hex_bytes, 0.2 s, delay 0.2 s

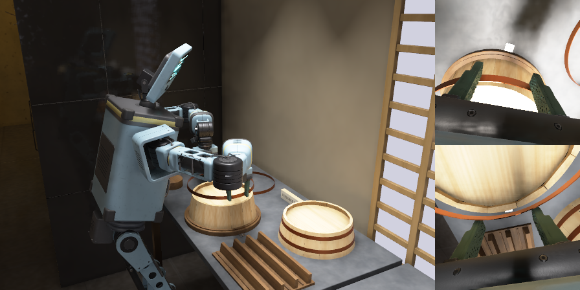R 74 725 1494, 1 100 -1, 89 0 45, 70. L -69 727 1770, -2 100 2, 89 1 46, 71. Base. Camera 884, 0 32 95, 100 1 0

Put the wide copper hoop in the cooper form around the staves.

7EE8058408008008005E27EE7FF83E8008008005CA800800800
